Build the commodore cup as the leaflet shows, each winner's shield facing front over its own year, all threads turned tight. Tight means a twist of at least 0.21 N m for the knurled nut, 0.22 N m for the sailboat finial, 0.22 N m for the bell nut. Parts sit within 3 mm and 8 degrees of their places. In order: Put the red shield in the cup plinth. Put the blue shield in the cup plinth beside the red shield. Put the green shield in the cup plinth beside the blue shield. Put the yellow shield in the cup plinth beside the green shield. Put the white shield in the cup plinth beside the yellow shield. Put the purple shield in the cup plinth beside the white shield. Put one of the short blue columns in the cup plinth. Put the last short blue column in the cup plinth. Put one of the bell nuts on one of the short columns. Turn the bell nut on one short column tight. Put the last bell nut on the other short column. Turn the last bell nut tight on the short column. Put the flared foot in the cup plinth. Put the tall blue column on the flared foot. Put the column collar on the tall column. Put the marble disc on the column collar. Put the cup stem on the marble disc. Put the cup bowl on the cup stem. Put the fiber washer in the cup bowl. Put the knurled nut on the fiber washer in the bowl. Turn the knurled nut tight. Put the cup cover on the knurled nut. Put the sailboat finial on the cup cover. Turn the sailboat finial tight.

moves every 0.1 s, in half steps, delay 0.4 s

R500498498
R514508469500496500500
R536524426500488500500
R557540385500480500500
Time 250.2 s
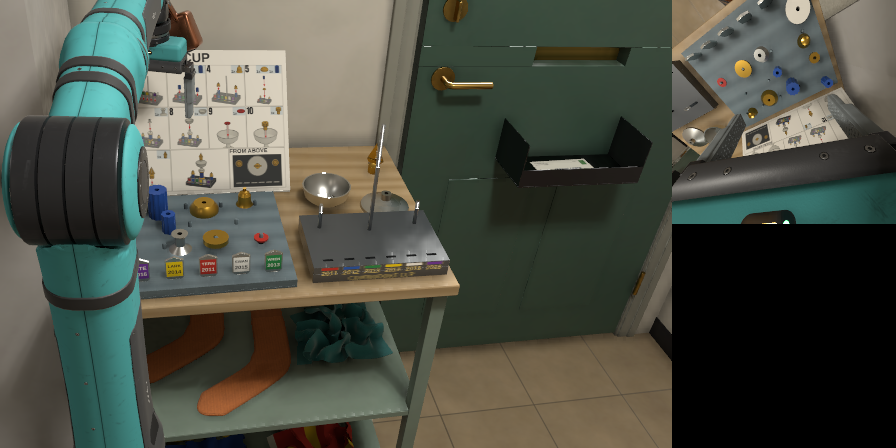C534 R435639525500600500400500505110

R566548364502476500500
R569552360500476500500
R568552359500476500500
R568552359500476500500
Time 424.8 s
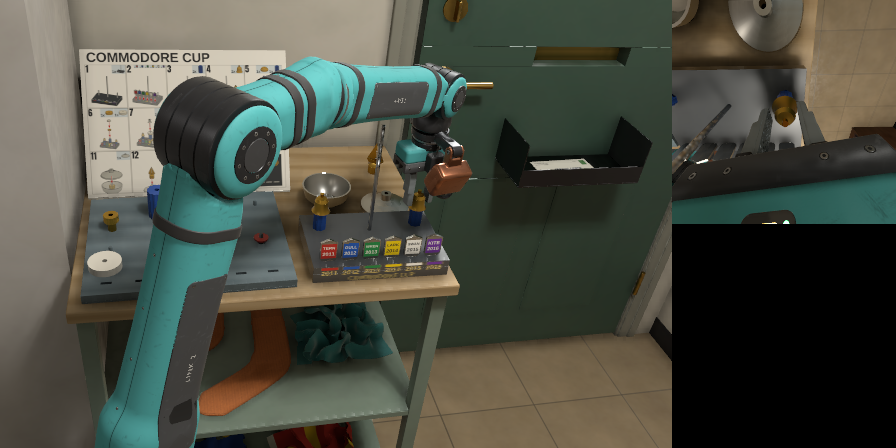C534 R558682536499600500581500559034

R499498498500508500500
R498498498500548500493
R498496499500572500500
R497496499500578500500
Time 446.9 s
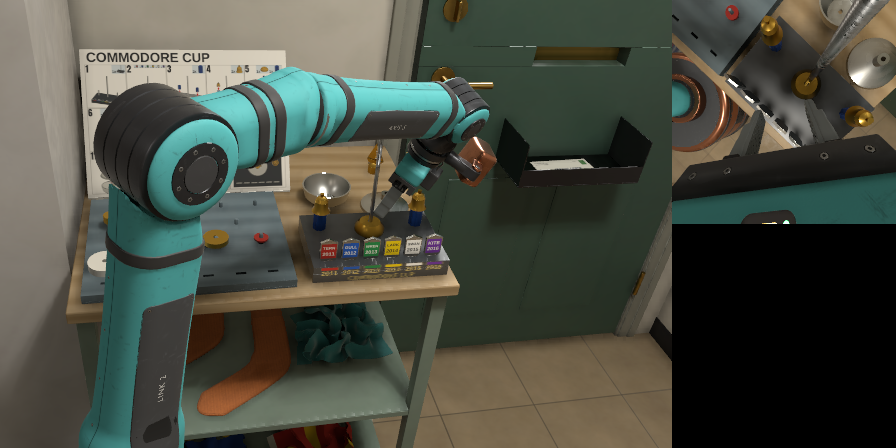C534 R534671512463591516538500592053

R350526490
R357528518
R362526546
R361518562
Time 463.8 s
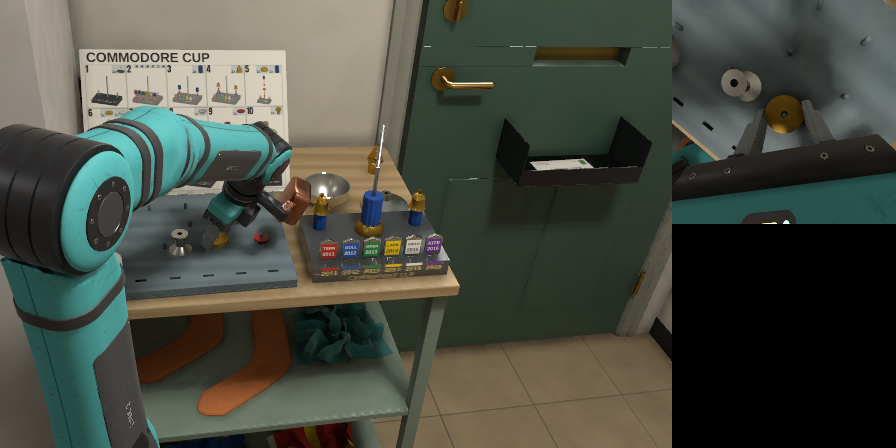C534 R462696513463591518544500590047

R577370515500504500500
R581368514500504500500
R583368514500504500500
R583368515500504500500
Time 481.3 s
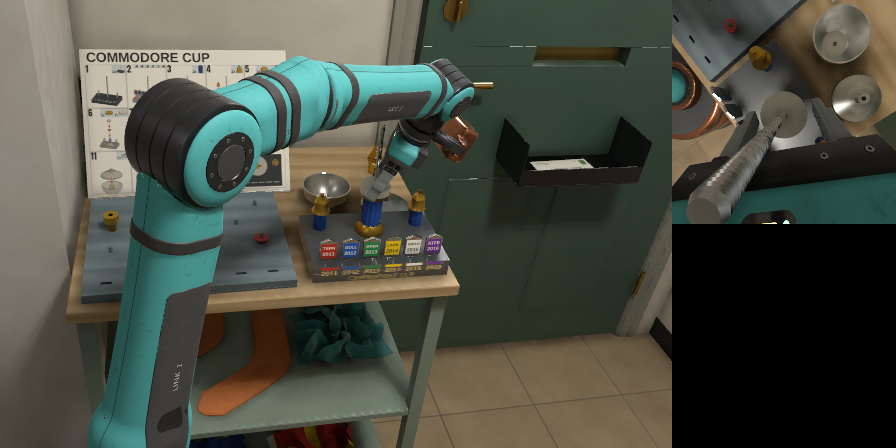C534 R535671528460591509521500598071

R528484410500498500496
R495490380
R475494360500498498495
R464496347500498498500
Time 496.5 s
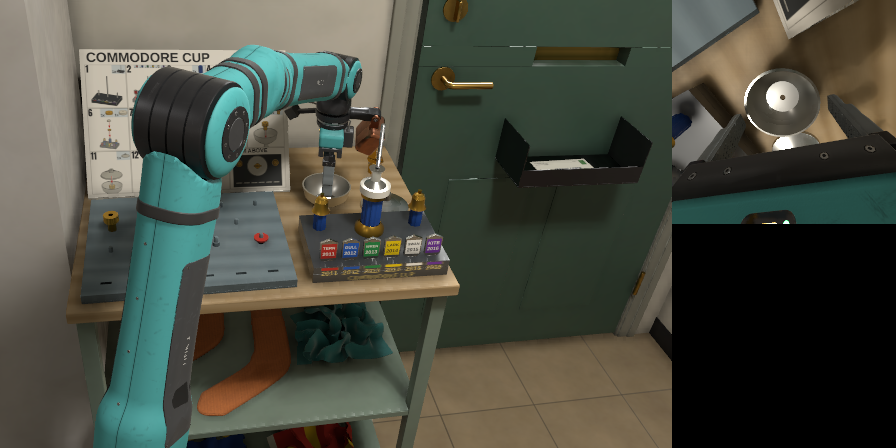C534 R514691565500600500501500600110

hold
hold
hold
hold
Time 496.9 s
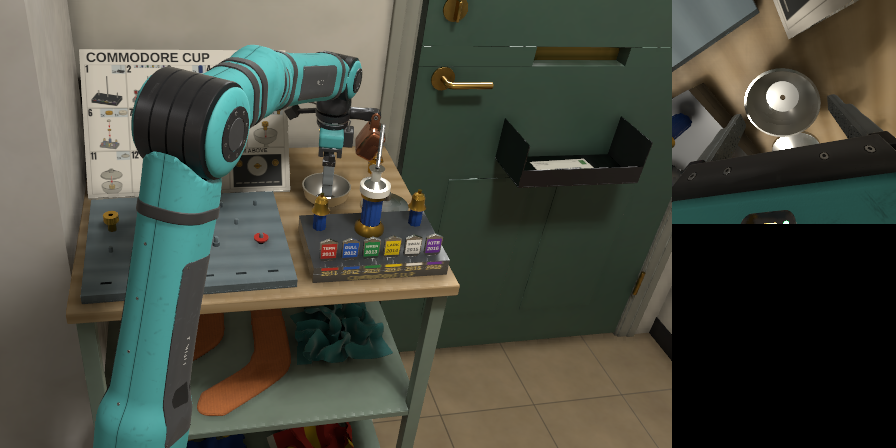C534 R514691565500600500501500600110

R498504496
R498512494
R498524494
R498530494
R498526496
hold
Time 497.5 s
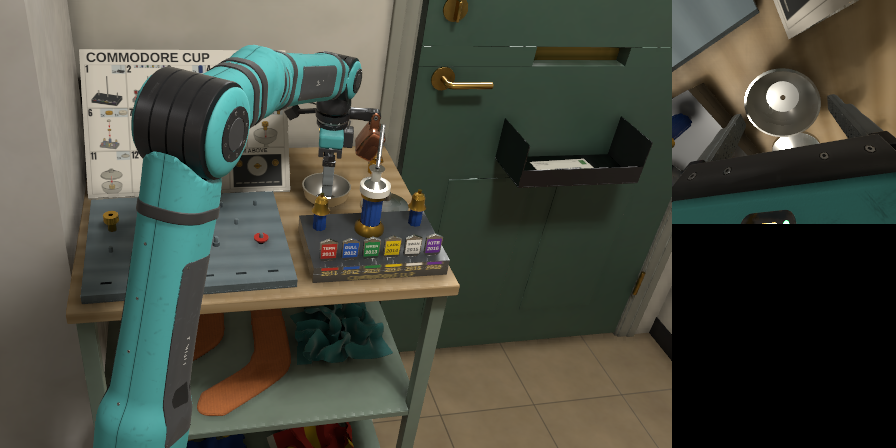C534 R514692565500600500501500600110

R498504498
hold
R498498500500498500460
R498498500500498500460
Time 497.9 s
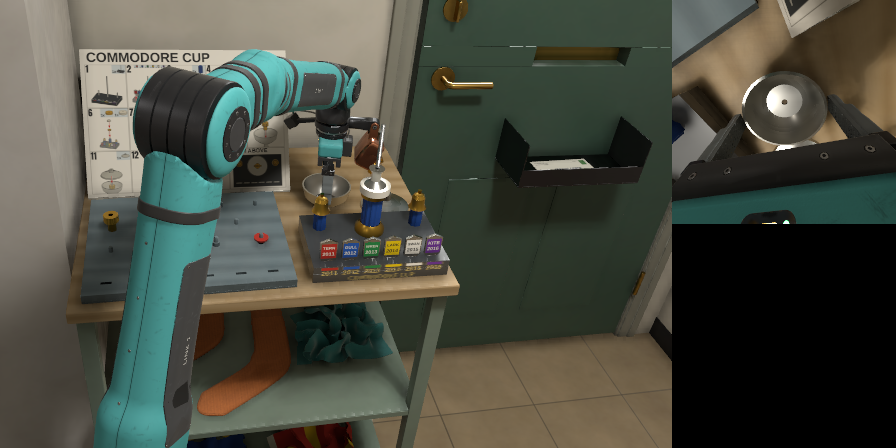C534 R514697564500600500501500600110

R498498498500500500460
R498496498502500500490
R498496498502500500490
R498496498500500500490
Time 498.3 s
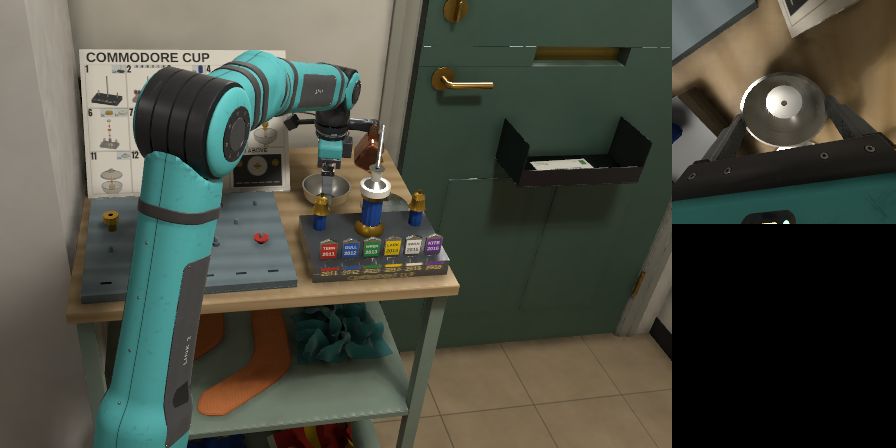C534 R514697564500600500500500600102

hold
hold
hold
hold
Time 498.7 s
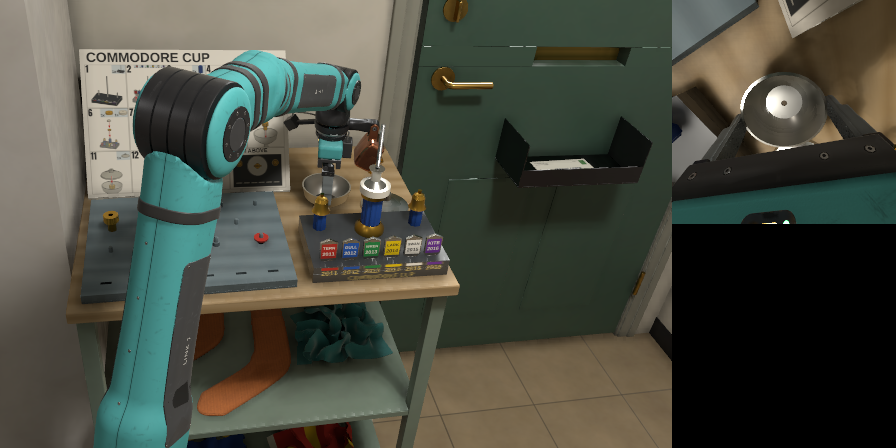C534 R514697564500600500500500600102

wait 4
R500496498
hold
hold
R498470498
R500440496
R506396484502494500500
R514364472502490500500
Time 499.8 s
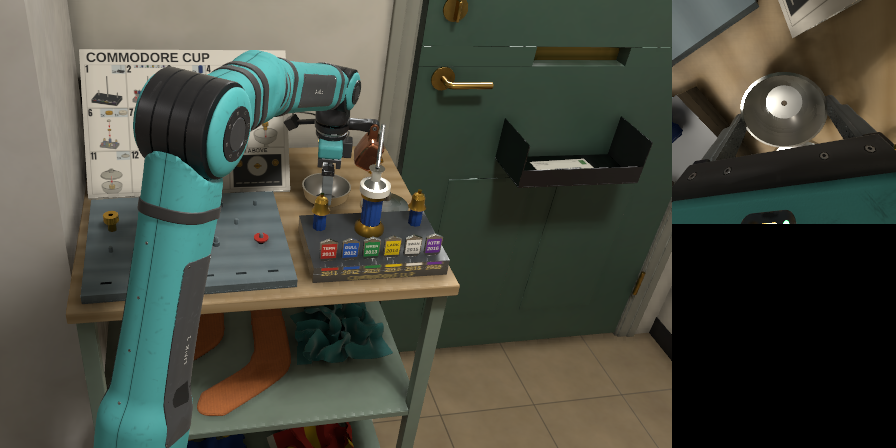C534 R514697564500600500501500600102

R520344462500486500500
R521336458500486500500
R522336457500486500500
R523336455500484500500
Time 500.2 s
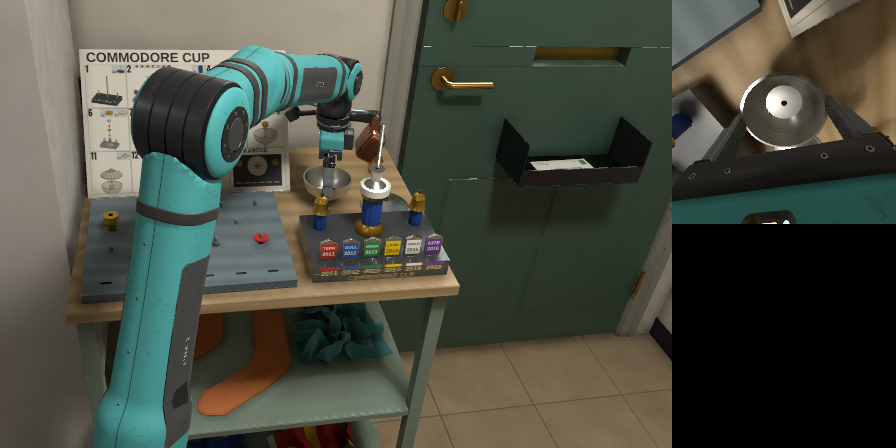C534 R515687563500600500499500600102

R522336456500484500500
R522338456500484498500
R524340455500484498500
R528350450500484500500
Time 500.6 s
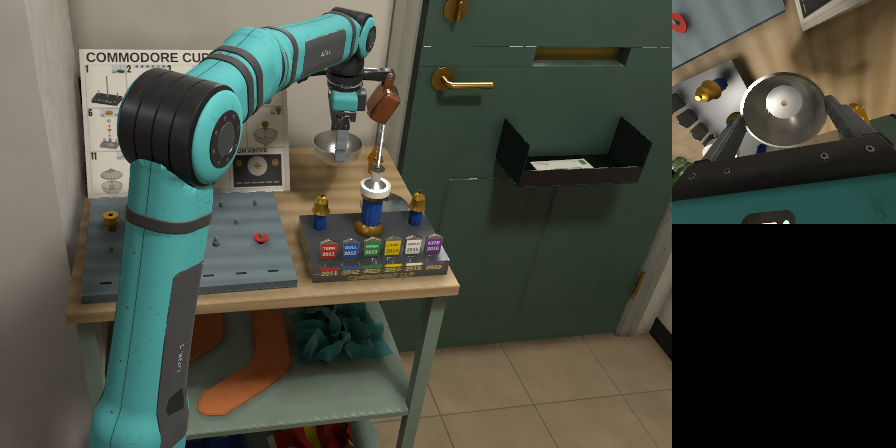C534 R519661557500600500491500600102

R536374433500484500500
R546408413500486500500
R559448392500486500500
R560480387500486500500
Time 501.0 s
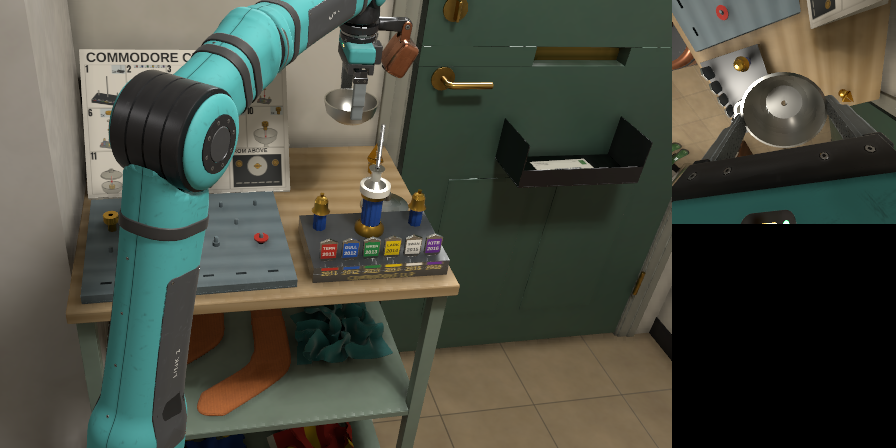C534 R523635549500600500482500598102

R545516415
R524540453498492499500
R507538483
hold
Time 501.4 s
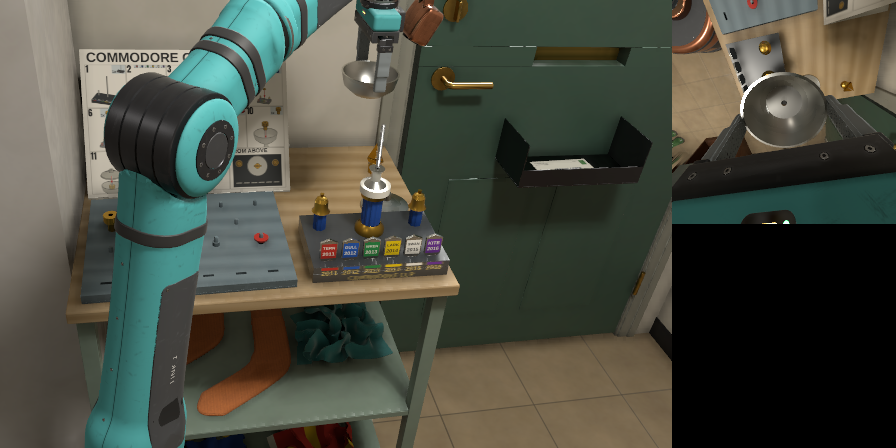C534 R531621535500600501474499596102

hold
hold
hold
hold
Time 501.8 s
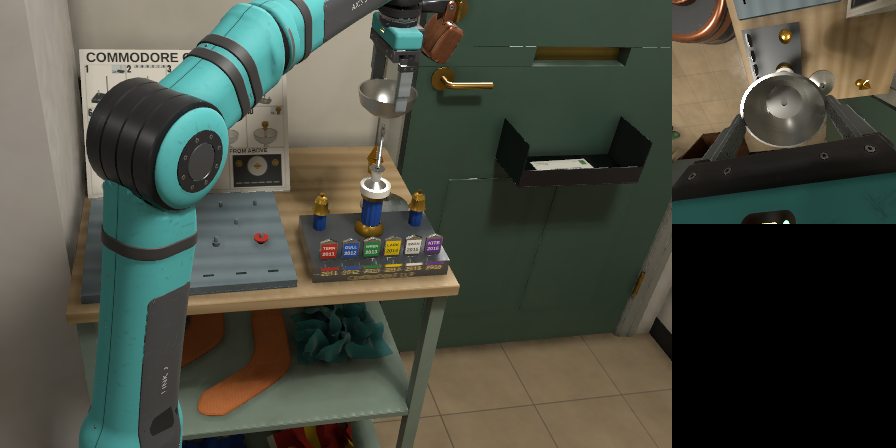C534 R536626527499600500469500595102

hold
R498504499
R497512501
R497518501
R498518499
R497516497
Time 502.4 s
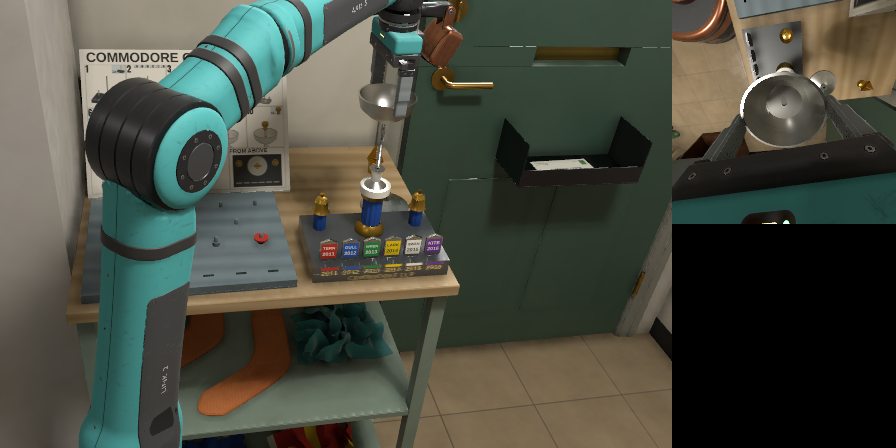C534 R536627527500600500469500595102

R497512497
R497508497
R498502499
hold
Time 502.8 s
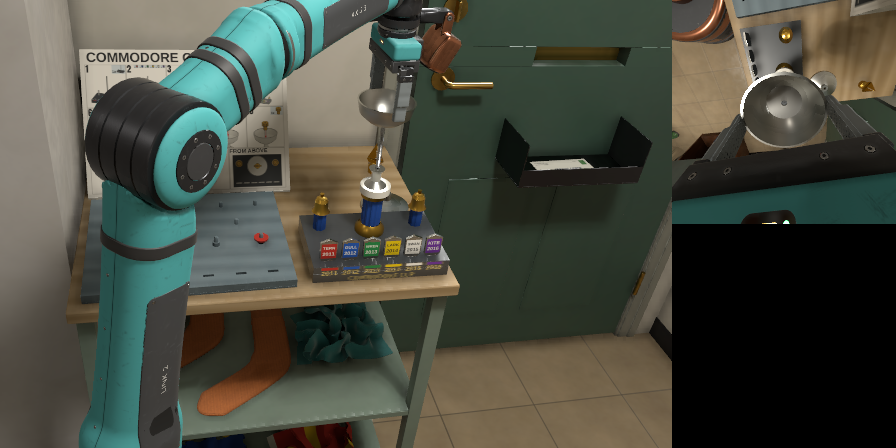C534 R536630527500600500469500595102

hold
hold
R497528497
R499560497
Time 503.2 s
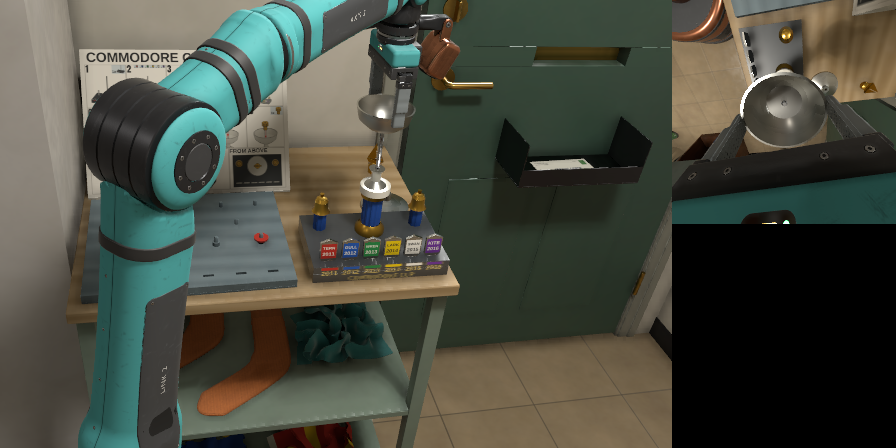C534 R536632527500600500469500595102

R499586497
R499588497
R497574497
R497558497
R496538499
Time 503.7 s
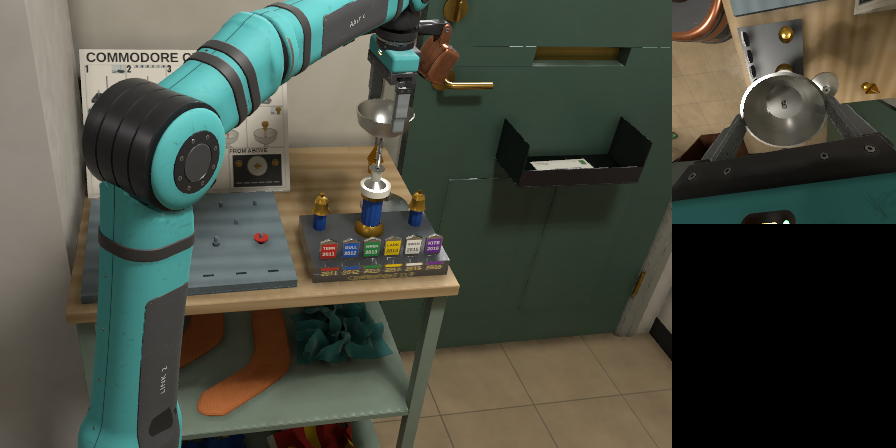C534 R536638527500600500469500595102

R498520499
R498508499
hold
hold
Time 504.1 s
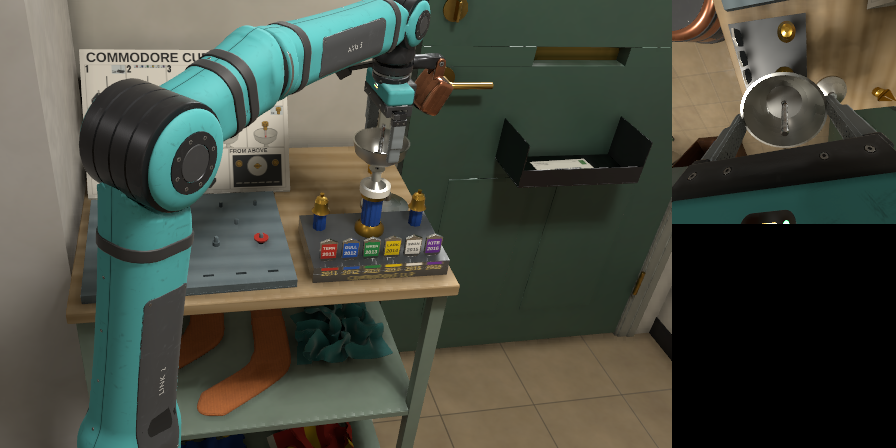C534 R536651527500600500469500595102

R499502497500500500510
hold
hold
hold
R496490499
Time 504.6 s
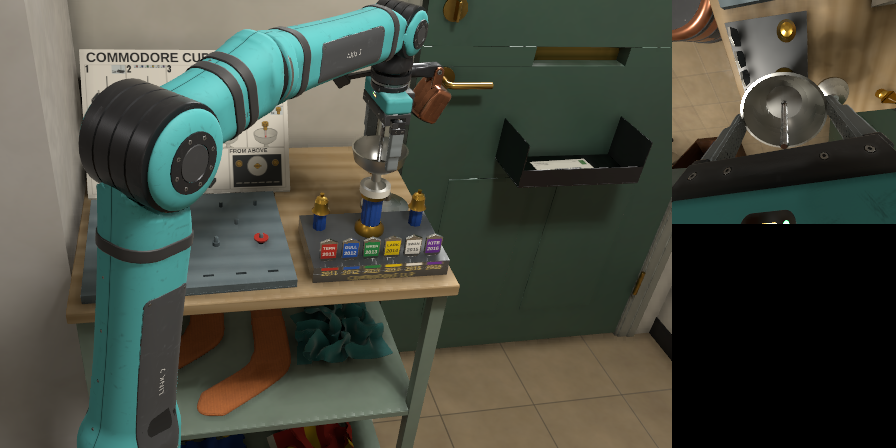C534 R536653527500600500469500595102

R496464499
R487436496500498500479
R447436489500490500500
R397454479500480500469
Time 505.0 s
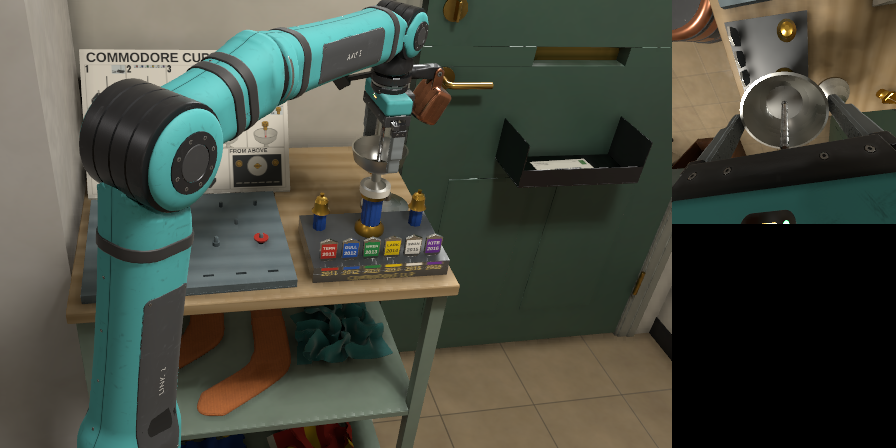C534 R536653527500600500469500595110

R357478473500470500500
R341492468500466500479
R346512469500464500500
R358532471500464500500
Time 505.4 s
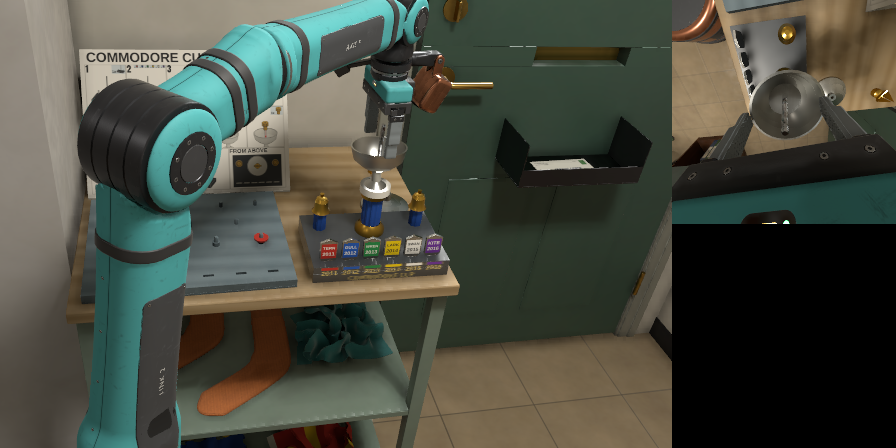C534 R532645527499600500467500594079

R383568476502464501500
R407600482502464501496
R430632485502464501500
R444650487500466500500
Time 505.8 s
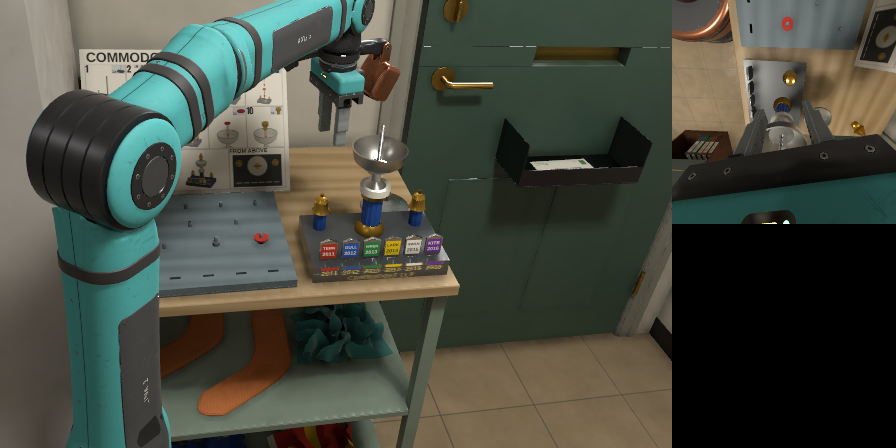C534 R507645522500600499449501586047

R452658488502466501500
R455656490501466501497
R462640492501472501500
R472616492500478500500
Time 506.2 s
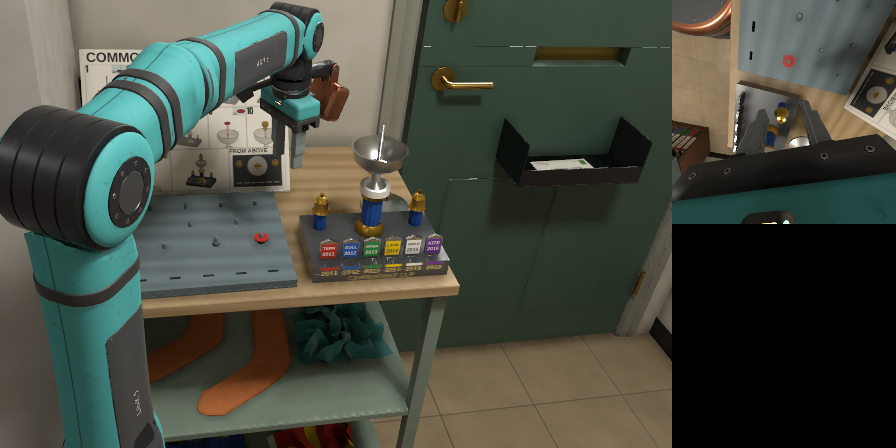C534 R492662520501600500433500574043

R483574495
R492536496
hold
hold
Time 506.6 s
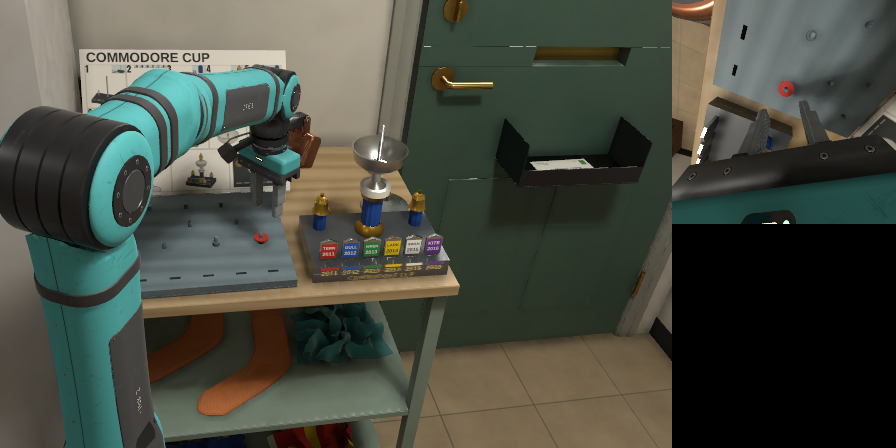C534 R485687518500600500420500561040

hold
hold
hold
R502498499
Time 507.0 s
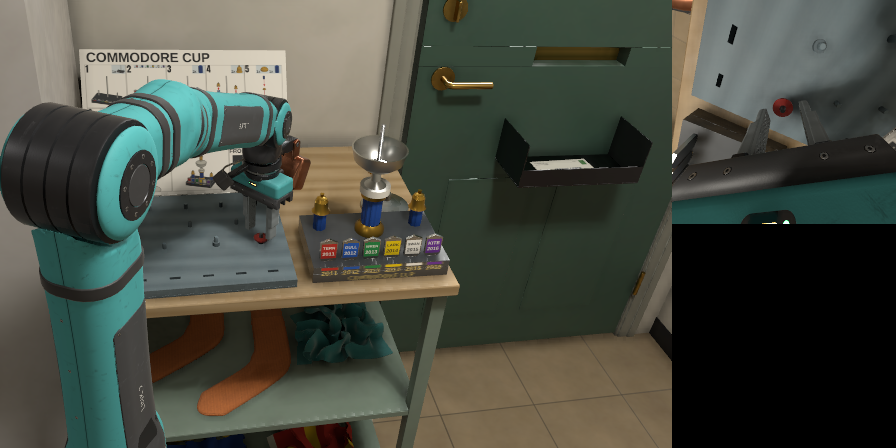C534 R483694518500600500418500557040

R502500499
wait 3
R500508497
R500516497
R500518497
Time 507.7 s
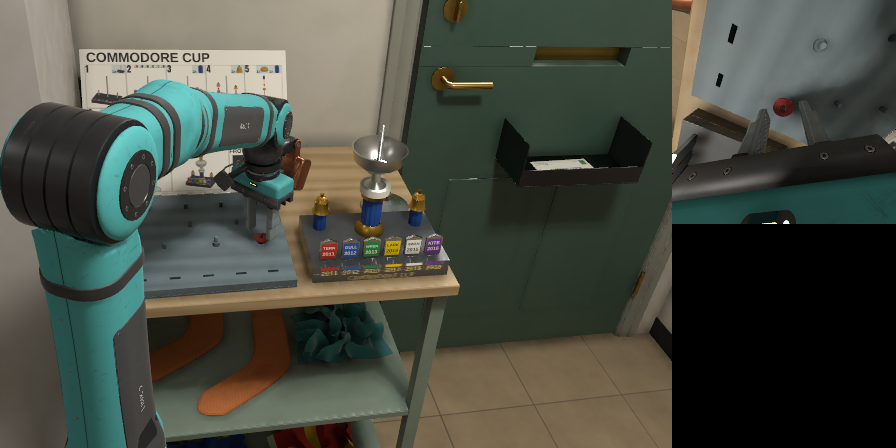C534 R483695518500600500418500557040

hold
R500504497
hold
R499500498500500500460
